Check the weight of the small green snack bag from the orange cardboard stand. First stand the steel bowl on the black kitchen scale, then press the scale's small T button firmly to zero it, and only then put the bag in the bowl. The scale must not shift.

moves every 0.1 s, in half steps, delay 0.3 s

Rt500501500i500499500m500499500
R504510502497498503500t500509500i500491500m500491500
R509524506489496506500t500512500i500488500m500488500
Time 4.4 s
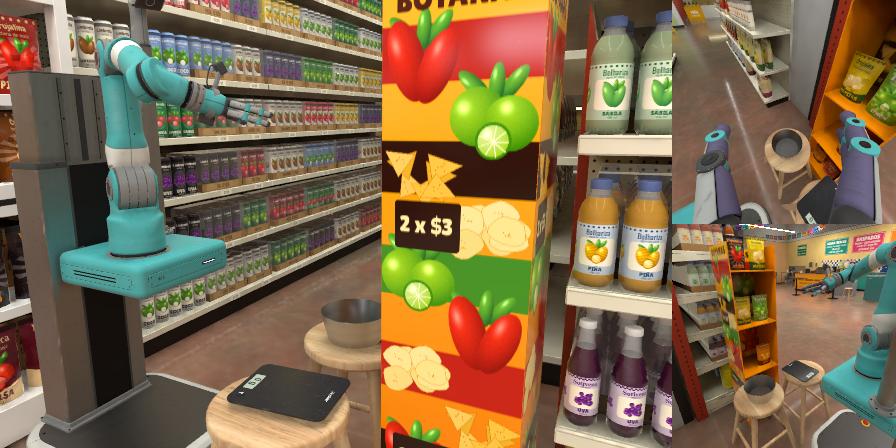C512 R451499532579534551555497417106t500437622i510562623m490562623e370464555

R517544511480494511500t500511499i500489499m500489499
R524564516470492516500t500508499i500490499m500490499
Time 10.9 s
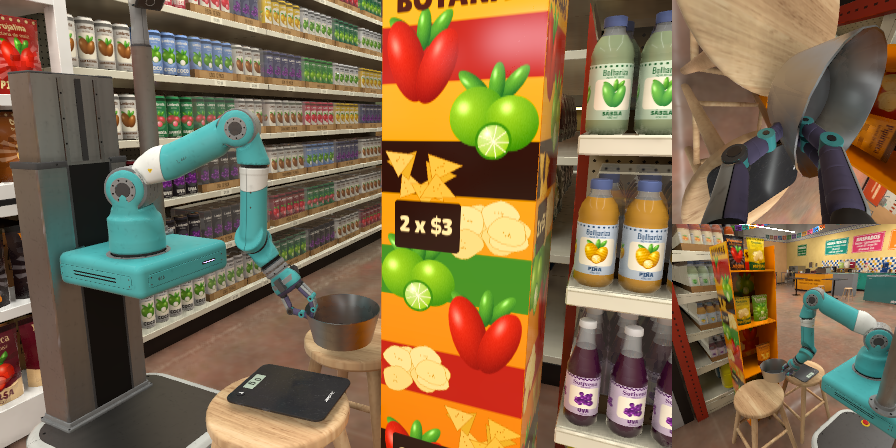C512 R477615535557581486579441481000t500495621i510505622m490507623e441504542

R451500409498524499500
R455508419498520499500
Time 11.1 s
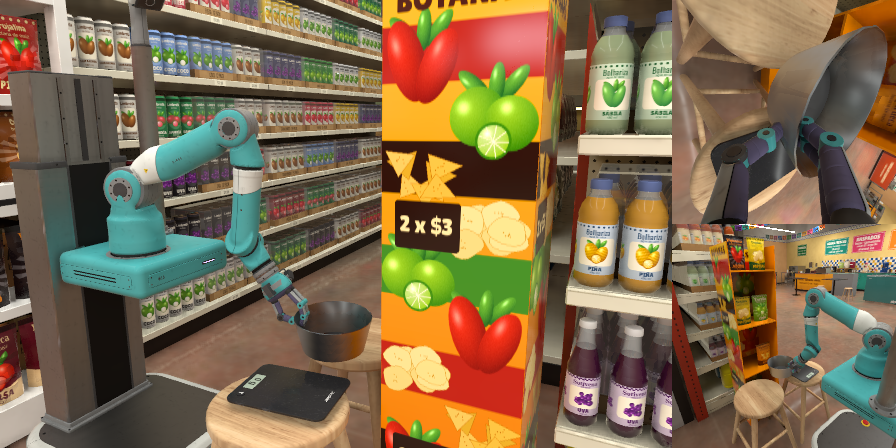C512 R472615524556581481576441473000t500494621i510505622m490507623e439503535

R462518435500516500500
R474532457
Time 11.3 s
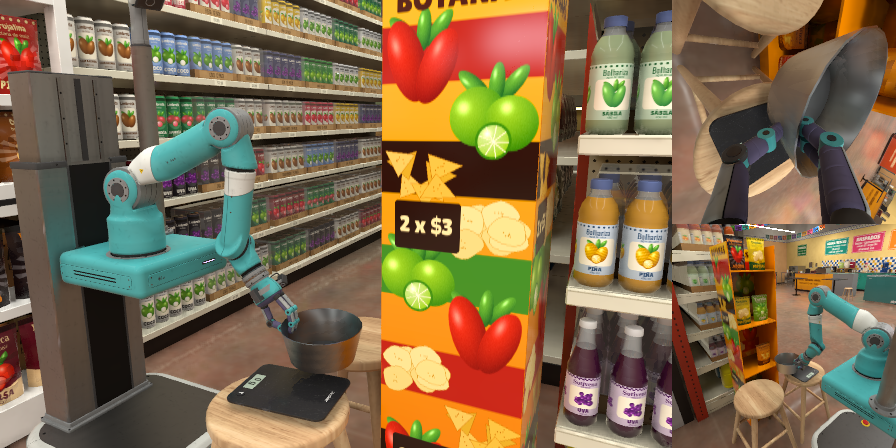C512 R465615511553581474572441464000t500494621i510505622m490507623e436503523

R487538479
R496536494
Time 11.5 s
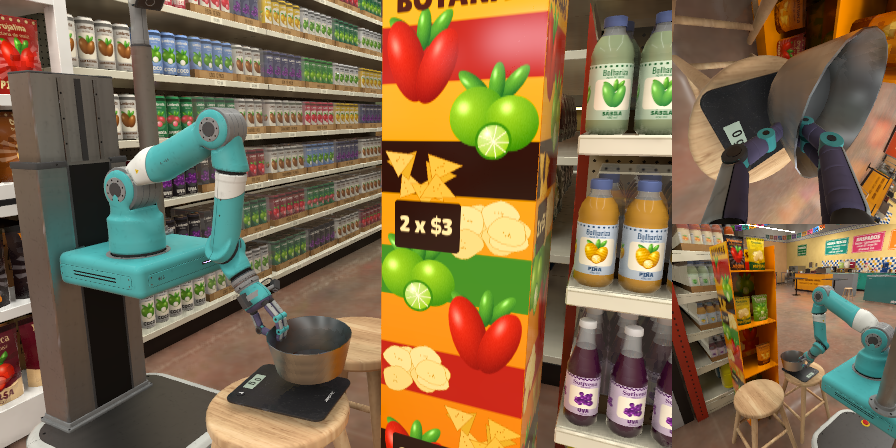C512 R462615504552581471570441460000t500494621i510505622m490507623e435504520

R499526497t500521486i500481489m500479488
R500514500t500516491i500486492m500483491
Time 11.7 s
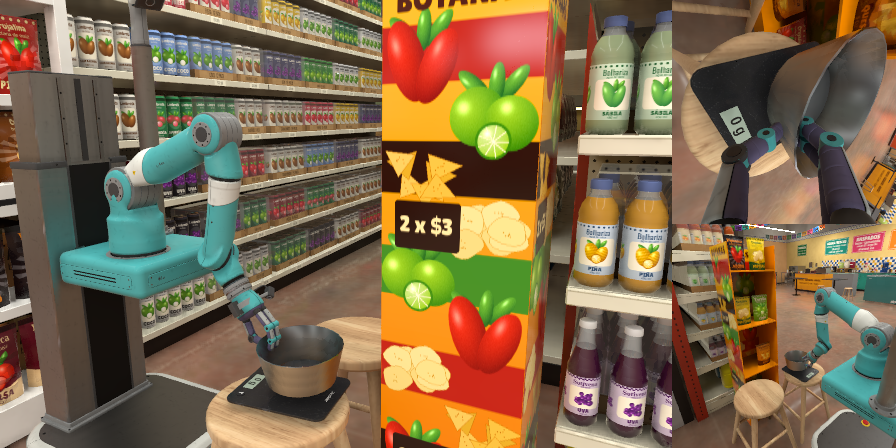C512 R459619499550581469568441457000t500494621i510505622m490507623e434507514

hold
hold
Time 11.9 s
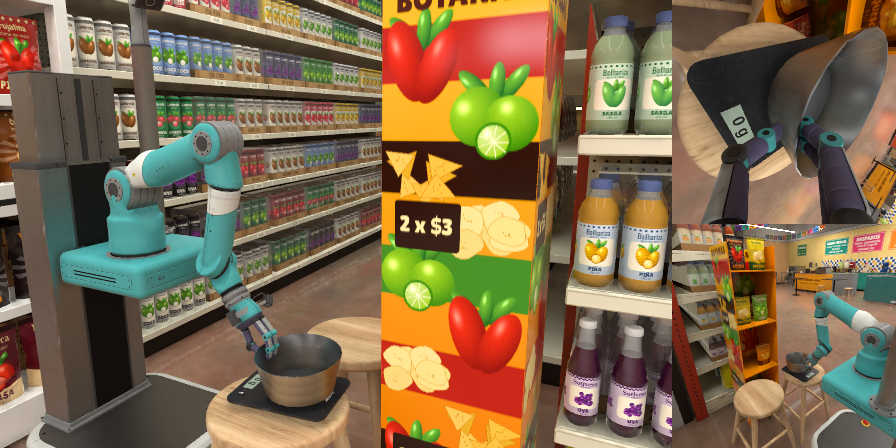C512 R458623498550581469569441457000t500494621i510505622m490507623e435511513

hold
Rt500509496i500493497m500491496
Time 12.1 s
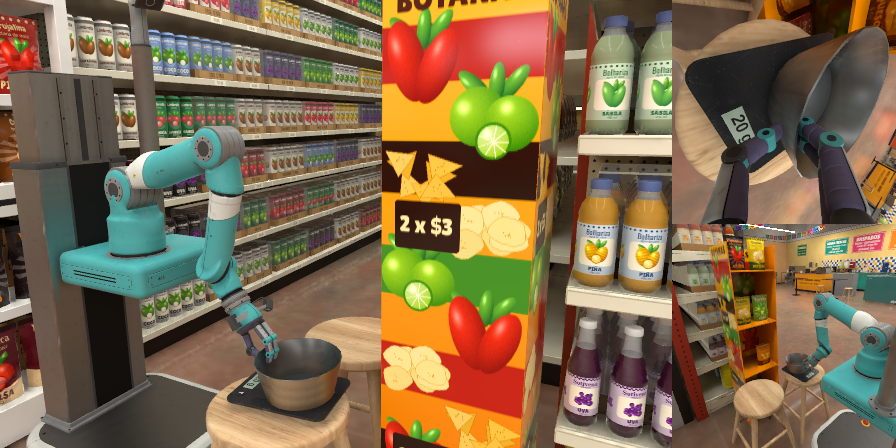C512 R458624498550581469569441457000t500494621i510505622m490507623e435513512

R500500500t500501500i500499500m500499500
Rt500499500i500501500m500501500
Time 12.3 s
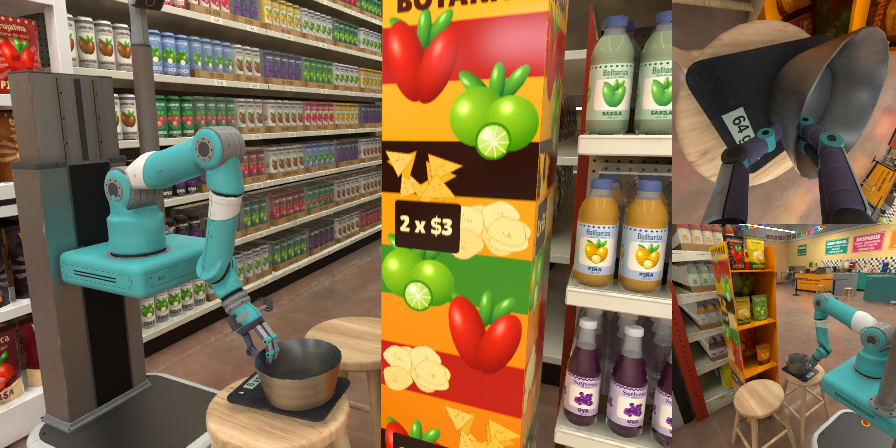C512 R458624498550581469569441457000t500494621i510505622m490507623e435513512

Rt500498500i500503500m500502500
R500498500t500497499i500504499m500503499
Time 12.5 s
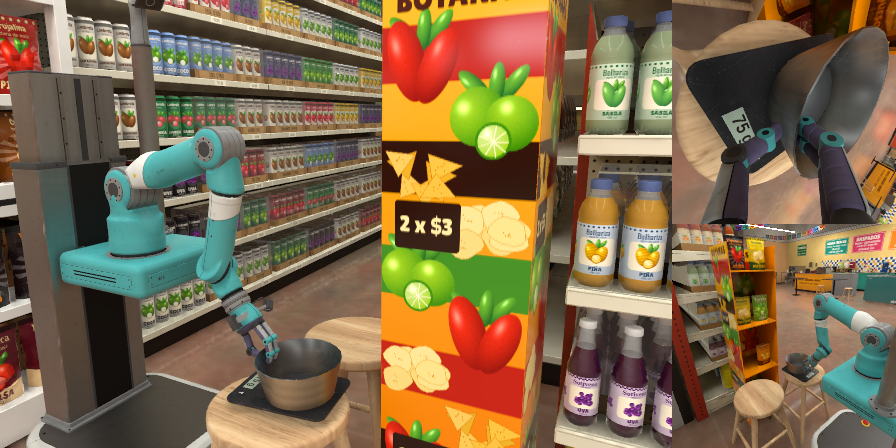C512 R458624498550581469569441457000t500494621i510505622m490507623e435513512

R500494500500502500500t500492500i500509500m500508500
R496486500500506500500t500482500i500517500m500516500
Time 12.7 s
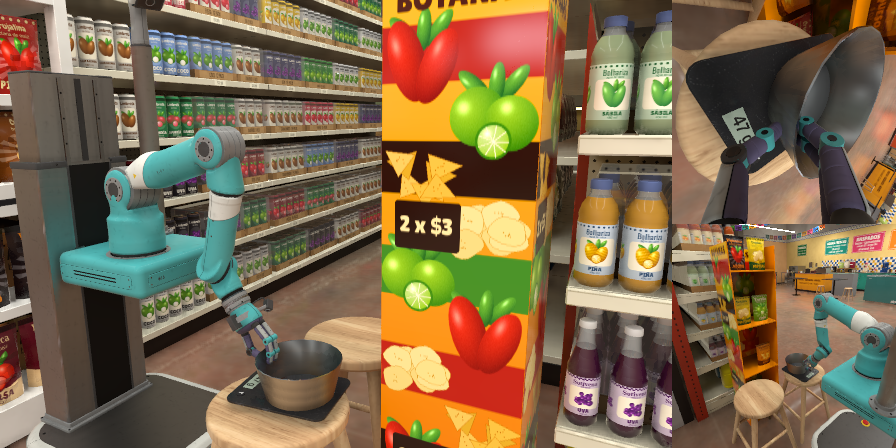C512 R458624498550581469569441457001t500492622i510506623m490509624e435513512

R491478501500512500500t500476500i500523500m500522500
R486474497501520503500t500476500i500525500m500523500
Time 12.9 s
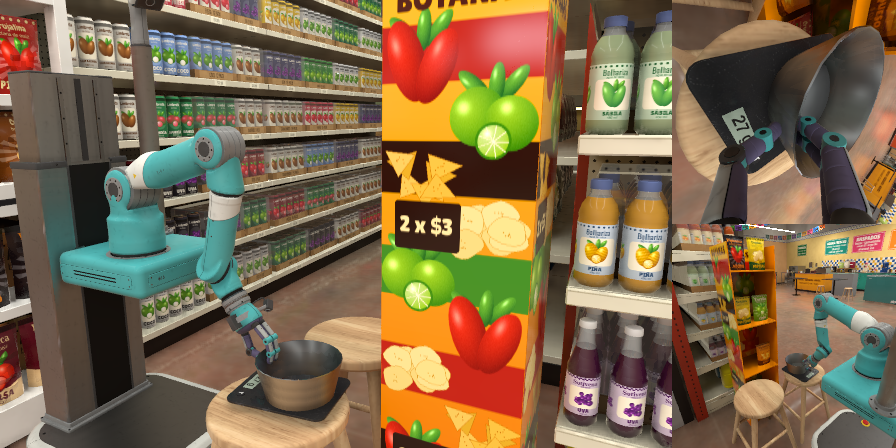C512 R458624498550581469568441457004t500491622i510508623m490510623e435513512

R480474492503528503500t500484500
R472480484504532502500
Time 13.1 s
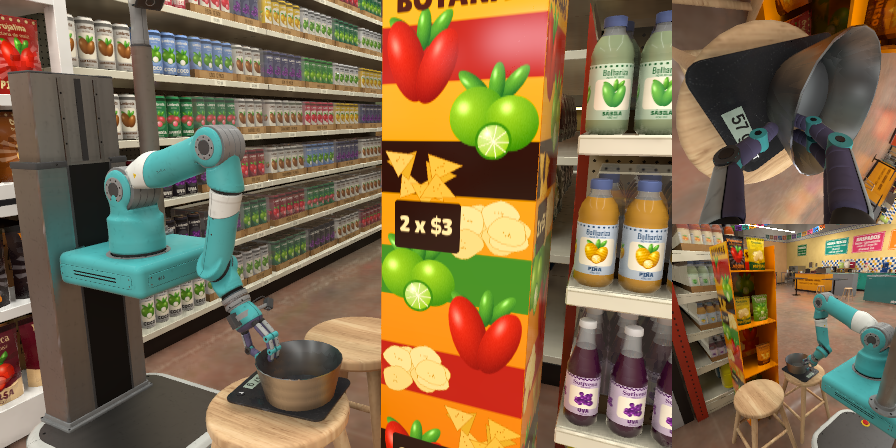C512 R457622498550581468567441455025t500480622i510518623m490520623e435510514

R467486474502536501500
R464494466503538503500
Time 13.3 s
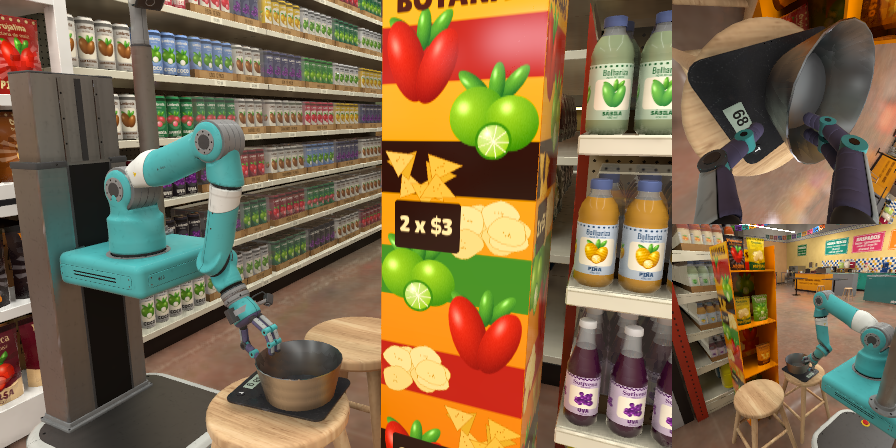C512 R456620498547581465565441451047t500468622i510529623m490530623e435509515

R468498463503538503500
R476500458503538503500
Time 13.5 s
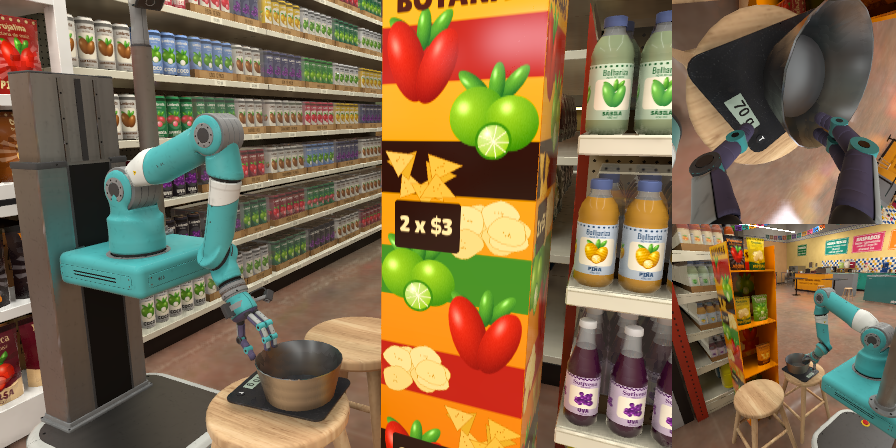C512 R453618496542582461559443444063t500461622i510538623m490538623e434506516

R486500455503536503500
R497502454501534503500
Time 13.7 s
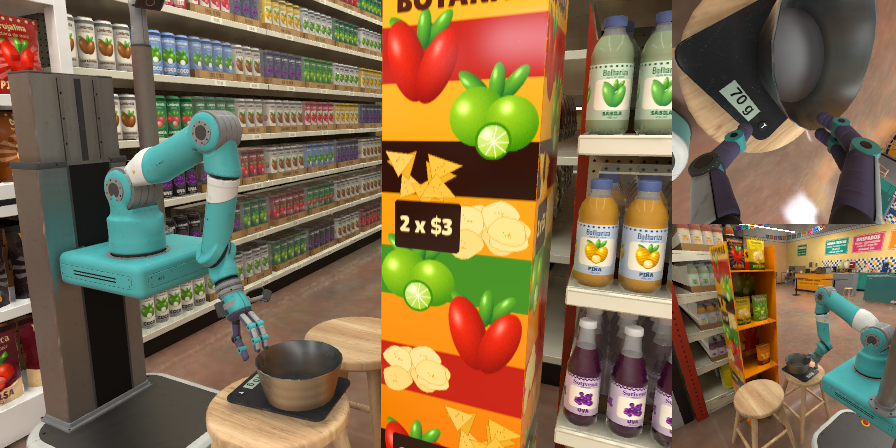C512 R450617493536583457551444435065t500460622i510539623m490539623e433505515

R507506455501532503500
R509518463501524503500
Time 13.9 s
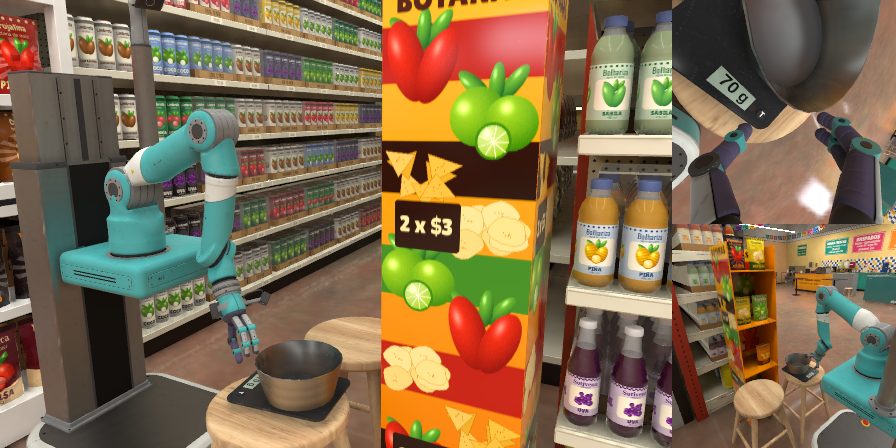C512 R447617489529583453542445428065t500460622i510539623m490539623e432504514

R508528471502514501500
R506534481500506500500
